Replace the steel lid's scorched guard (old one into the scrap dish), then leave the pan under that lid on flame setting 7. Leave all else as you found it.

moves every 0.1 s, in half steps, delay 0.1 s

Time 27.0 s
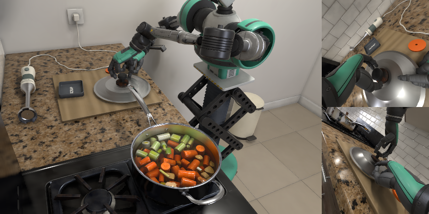C534 R472647527480588458462453420000t533579594i529609622m505540564r490537558l478538554e516620648 L463631497500600499598500521047t515485624i524423625m506423625r490460566l479461560e545568441

Ri500496501 L498502499503592500500
L498502499503586500500
L498500499503584500500
Ri500495502 L497500500501584498500e479568506
L497500500501592498500e462580523
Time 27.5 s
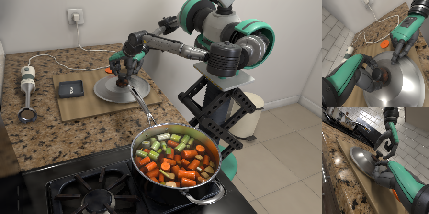C534 R472647527480589458462453420000t533579594i529610621m505540564r490537558l478538554e516620648 L464630497499600500579500439047t515485624i524423625m506423625r490460566l479461560e551577433

Ri499494502 L498502499501604498500t500499500i500501500
Ri499495502 L501502498500610500500t500496500i500502500m500501500
Ri499495501 L500500500502612501500t501486498i499507499m500506499r500499498l500499498
Ri499494501 L500500500500612500500t500495500i500505500m501505500r500499500l500499500
L499500502500612500500t500502500i500505500m501504500l500500501e424478622
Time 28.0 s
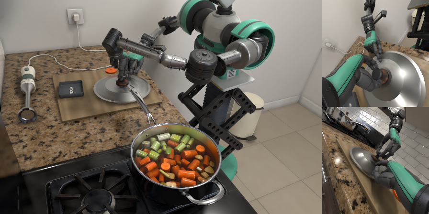C534 R472647527480589458462454420000t533579594i529610621m505540564r490537558l478538554e515621648 L464631496500600501486501401036t516478624i523427625m506426625r490460565l479461559e537591446

Ri500494502 L499500502498584499500t499501500i500499500m500499500r500500501
Ri500493502 L499498502497540500500t501481496i499507499m499507498r500500498l500500499
Lt503466489i498515496m499515495r500500497l500500497
Ri499493503 Lt504459483i498520494m499519493r500500497l501500497
Ri499493503 Lt503462484m500517493r500500497l501499497
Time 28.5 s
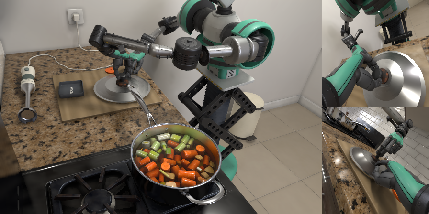C534 R471647527480589458462454420000t533579594i529609621m505540564r490537558l478538554e515620648 L464631497500600501442501419032t516477624i523429625m506429624r490459564l479461558e526588465

L502498501498484499500t502468489i498518495m500516495r500500497
Ri499495502 L502498501498460499500t501472491i498516496m500514496r500500497l500500498
L500500500499430502500t502469489m500514495r500500497l500500498
L500500500499406502500t502472491i499514496m500513496l500500498e562510398
L500500500500394500500t502474492i499513497m500512496r500499497l500499498
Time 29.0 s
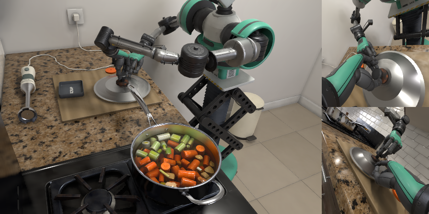C534 R472647527480588458462453420000t533579594i528609622m505540564r490537558l478538554e516620648 L464631497500600499467500406031t515476624i523430625m505430625r490460560l479460554e531590455

L500500500500390500500t503472491i498514496m500513496l500499498
Ri500496502 L500500500502392501500t504469490i498515496m500514495e566480430
L500500500502398501500t504467488i498516495m500515494r499499499l500499499
L500500500500404500500l500499499
Ri500495501 L499500502500406500500t505467488r499499499
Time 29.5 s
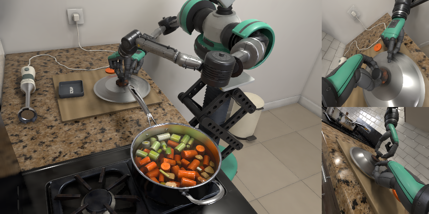C534 R472647527480588458462453420000t533579594i528610622m505540564r490537558l478538554e516620648 L464631497500600500567500426031t514477624i524430625m506430625r490458557l478458551e548587434

L497502500500406500500r500499499
Ri500497501 L498502499500404500500t506466487
Ri500496501 L498502499498402499500
L497502500497396500500
L496500499497390500500t506465487i497518495m499517494
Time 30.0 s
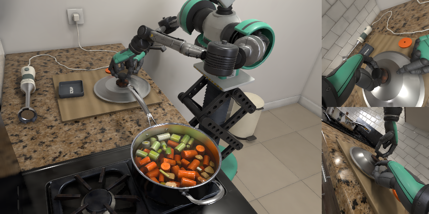C534 R472647527480589458462453420000t533579594i529610621m505540564r490537558l478538554e516620648 L464631497500600501600500505031t514476624i524430625m506429624r490457556l478458551e549578435

L496500499498388499500e435482574
L497500497497388497500
Ri501495502 L497500497497388497500
L497502497497388497500t505466487i498517495m501515495e444502591
L498502499497388497500e454480598
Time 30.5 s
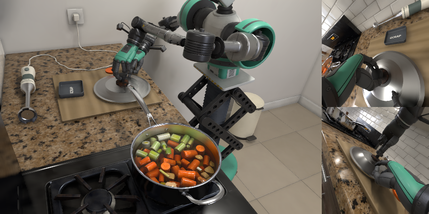C534 R472648528480589458462454420000t533579594i529610621m505540564r490537558l478538554e516620648 L463631497499600501548499588031t515476624i523430625m505430624r490457556l478458551e534575453

Ri500495502 L498500499497388497500t505467488i498516495e463486597
L498500499497388497500e471506591
L500502497498390496500e478498594
L500502497500404497500e486488588
L500502497498424499500t504470490i498514496m499513496e491492576
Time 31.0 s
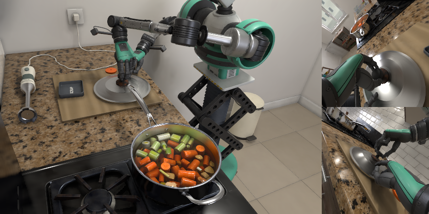C534 R472647528480589458461454420000t533579594i529610621m505540564r490537558l478538554e516620648 L463630497500600500450500587031t516477624i523430625m506430625r490457556l478458551e524573477

Ri499494502 L498500499500452500500t502486497i499507499m500506499e496496551
L498500499500480500500t500501500i500499500m501500500
Lm501499500
Lt500501500i500499500m500499500
Lt501501500i500498500m500498500
Lt501502500i500497500m500497500
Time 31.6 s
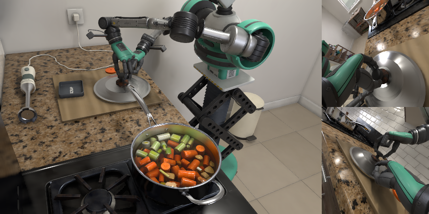C534 R472647527480589458462453420000t533579594i529610621m505540564r490537558l478538554e515621648 L463630497500600500428500569036t515480624i524429625m507428625r490457556l478458551e523572488

Lt501502500
L500500500500502500500t500503500r500501502l500501501
L501500498500532500500t499504500i500497500m500496500r500501504l501502503e503490471
L501500498500576500500i500497500m500497500l501502506e511484434
L500500500500604500500r500501506l500501504e517490412
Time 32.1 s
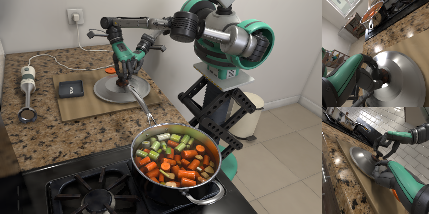C534 R472647527480588458462453420000t533579594i529610621m505540564r490537558l478538554e515621648 L463631496500600500441500580045t516484624i524424625m507423625r490459559l478460553e523571486

L499496502502610501500e523490410
L499500502500610500500i500499500r500501505l500500502
L497496500500610500500r500500502
Ri500495502 L503502500500612500500t500499500r500500502
L503500500500612500500l501500501
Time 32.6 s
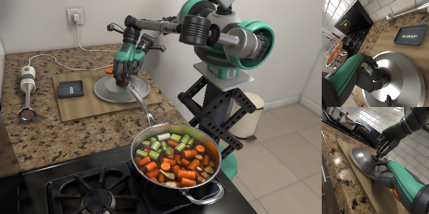C534 R472647527480588458462453420000t533579594i529610621m505540564r490537558l478538554e515620648 L463631497500600500539500592047t515485624i524422625m507422625r490460565l478460558e530567463

L503502500501610498500e557494417
L502502501501610498500l500500501
L502500501503610500500l500501501
L503502500503610500500e555526434
L501502498502602501500
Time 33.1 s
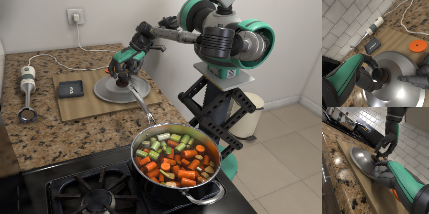C534 R472647527480588458462453420000t533579594i529610622m505540564r490537558l478538554e516620648 L464630497500600500599500513046t515484624i524422625m507422625r490460566l478461559e545567441

L498502499502592501500
L498502499501586498500
Ri500495501 L498500499503586497500
L498500499503586500500e482566503
L498502499501592498500e469582518
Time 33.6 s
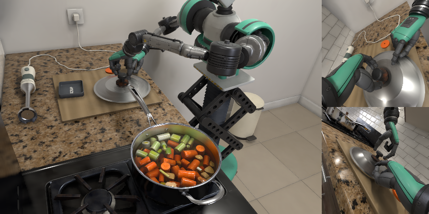C534 R472647527480588458462453420000t533579594i529610621m505540564r490537558l478538554e516620648 L464630497500600499575500434046t515484624i524422625m507422625r490460566l479461559e551577433

L498502499501602498500
L500502500501610498500t500497500i500501500m500501500
L500500500500612500500t501486498i499506500m500506499r500500498l500499499
Ri500495502 L499500502500612500500t500496500i500504500m500505500r499500500l501500500
L499500502500612500500t499497500i500504500m500504500r500500501l500500501
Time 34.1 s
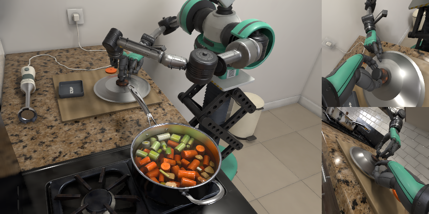C534 R472647527480589458462454420000t533579594i529610621m505540564r490537558l478538554e516620648 L464631496500600500498500400040t516479624i523424625m507424625r490460566l478461559e537591446

L499500502500588500500t498503500i501504500m500499500r500500501
L499498502497544500500t499502500i500504500m500498500
L500498500i500501500
L503498497497500500500t501483497i499506499m499508499r500500498l501500498
L500500497t503467490i498514496m499516495r500500497e500492497
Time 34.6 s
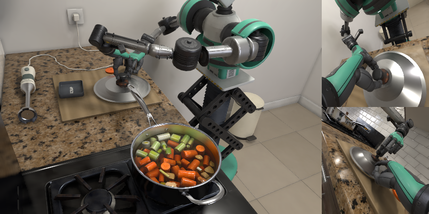C534 R472647527480589458462453420000t533579594i529610621m505540564r490537558l478538554e516620648 L464630497500600501441501419038t515481624i524429625m507426625r490460566l478461560e526589465

Ri499495502 Lt505458483i498521494m499520493r500500497l501500497
Li498521493r500500497
Lt505459483i497522493m500519493r500500497l501500497
L500500500500486500500r500500497
L500500500500462500500t505460483r500500497l500499498
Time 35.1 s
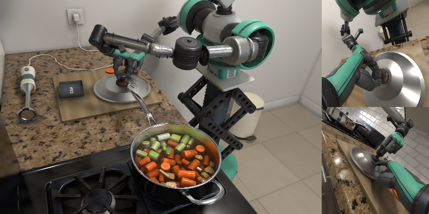C534 R472647527480588458462453420000t533579594i529610621m505540564r490537558l478538554e515620648 L464631497500600500443500418031t515477624i524430625m506430624r490460561l479461555e526588465

L500500500500434500500t504462485i498520494m499517494r500500497l500500498
L500500500500410500500t504464486i498519494m499516494l500500498e558510403
L500500500500396500500t504466488i498518495m500515495r500499498l500499498
Ri500495502 L500500500500390500500t504467488i497517495
L500500500500392500500t503468489m500514495r500499499l500499499e566482430
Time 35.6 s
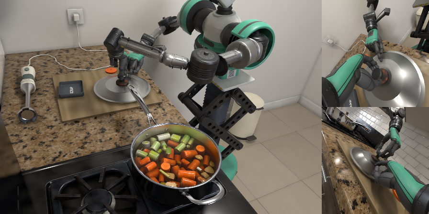C534 R472647527480588458462453420000t533579594i528610621m505540564r490537558l478538554e516620648 L464630497500600499514499401031t515477624i524430625m506430625r490460558l479460552e538590445

L499500502502398501500t503469489i497516495r500499499l500499499
L499502502502402501500t503470490i498516496m499513496
L499502502500406500500r499499499e523452485
L499502502500406500500t504469489m499514495r499499499
L497502500500404500500m500514495e491472511
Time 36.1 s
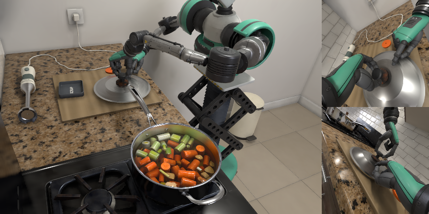C534 R472647527480588458462453420000t533579594i528610622m505540564r490537558l478538554e516620648 L464630497500600500587500451032t515477624i524430625m506430625r490458556l478459551e551582433

L497502500501402498500
L497502500500396497500
L497502500498390499500
L497502500498388499500e437480572
L497502497498388499500
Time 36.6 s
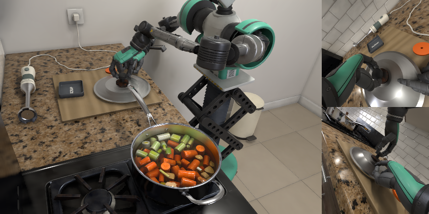C534 R472647527480588458462453420000t533579594i529610622m505540564r490537558l478538554e516620648 L464630497499600501591500542032t515477624i524430625m506430625r490458556l478458551e543576440

Ri501495501 L497502497498388499500
L498502499500388497500e442506590
L498502499498388496500e454486595
L498502499498388496500e460490597
Ri500495502 L500502497500388497500e468502591
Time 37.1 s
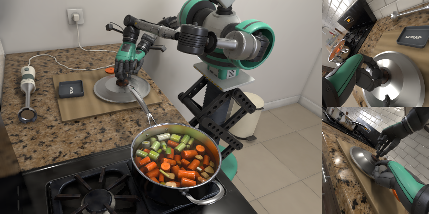C534 R472648527480589458461454420000t533579594i529610621m505540564r490537558l478538554e515621648 L463630497499600500511500599032t515477624i524431625m506430624r490458556l478458551e529574462

L501504498500388497500e474498596
L501502498500400497500e483486595
L501502498500420497500t505469490m499513496r500499500e493490580
L500502500501450498500t502485496i499507498m500506498
Ri499494502 Lt499500500i500499500m501500500r500501500
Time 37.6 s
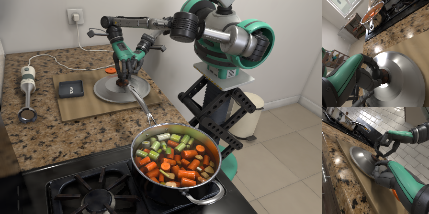C534 R472648528480589458461454420000t533579594i530610621m505540564r490537558l478538554e515620648 L463630497500600499431501572032t515477624i524431625m506430625r490457556l478458551e523571485

L500502500503494500500t500501500m500499500r500501500
Lt501501500i500498500m500499500e499498504
L500502500501500498500t501501500i500498500m500498500
Li500498500m500498500
L502500501501530498500t500506500i500494500m500493500r500501502l500501501e502490479
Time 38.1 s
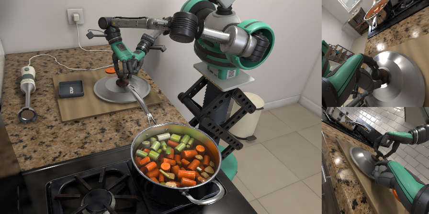C534 R472647527480588458462453420000t533579594i529610621m505540564r490537558l478538554e515621648 L463630496500600500428500569038t514481624i524428625m506427625r490458556l478459551e523572488

L502500501501574498500t501505500m500495500r500501504l500501503e511480444
Re498504496 L500498500500602500500t501503500l501503504e517488415
L500496500502610501500r500501506l501501505e522490409
L499496502502610501500t500499500
Ri499495502 L502500501500610500500r500500504l500500503
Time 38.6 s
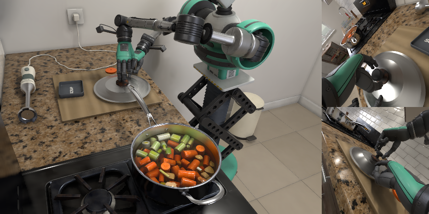C534 R472647527480589458462454420000t533579594i529609621m505540564r490537558l478538554e515621648 L463630496500600500496500600047t515485624i524423625m506422625r490460563l479461556e526569472

L502502501500610500500r500500502
L502502501500610500500r500500502l500500502
L502502501500610500500
L500500500500610500500e558508418
L501500498501610498500
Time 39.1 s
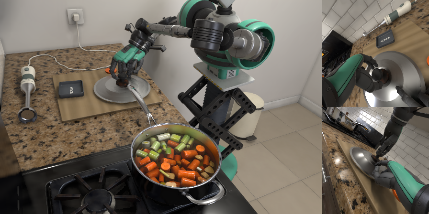C534 R472647527480588458462453420000t533579594i529610621m505540564r490537558l478538554e516621648 L463630497500600499584500554047t515484624i524423625m506422625r490460566l478461559e538565449

L503500500501612498500e555522434
L503504500503604500500
L498502499503594500500
L497500497503586500500
L497500500503584500500
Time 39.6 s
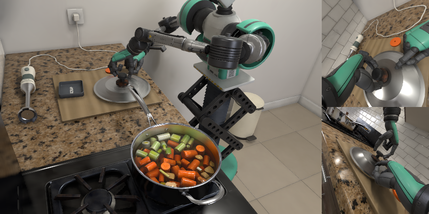C534 R472647527480588458462453420000t533579594i529610621m505540564r490537558l478538554e516621648 L464630497500600499592500462047t515484624i524423625m506422625r490460566l478461560e551572434

Ri500495502 L499500502501586498500e485560503
L500502500501592498500e470578517
L500502497501600498500
L500502497501608498500t500499500i499500500
L497498500500612500500t500491499i499504500m500503500r500500499l501500499
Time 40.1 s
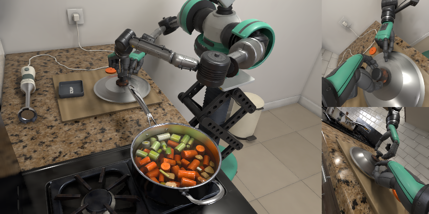C534 R472647527480588458462453420000t533579594i529610622m505540564r490537558l478538554e516621648 L464630497500600500532500405047t515484624i524423625m506422625r490460566l478461560e545588437

L499500502500614500500t500499500i500502500m500501500r500499500l501500500
L499502502500614500500t500496500i500505500m500506500
L500500500500590500500t500497501i500505500m500509501
Ri500495501 L500498500497546500500t500497500i500505500m500504500
L501498498497514500500t500502500i500505500m500505500
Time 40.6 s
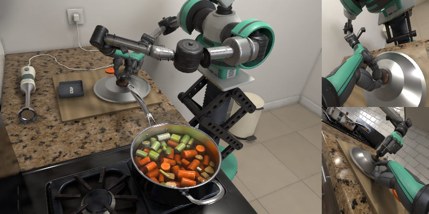C534 R472647527480588458462453420000t533579594i529610622m505540564r490537558l478538554e516621648 L464630497500600502447502415036t515480624i524428625m506428625r490459566l479461559e527589462

Lt500489498i500504499m500505498r500500499
Lt501472492i499511497m500512496r500500497l500500498
Ri499495502 L498500499497488500500t504458484i498518494m499519492e504494485
L498500499497466500500t504458482i497519493m499520491r500500497l501500497
L500498500500438500500t504458482i497521493m499522491r500500497
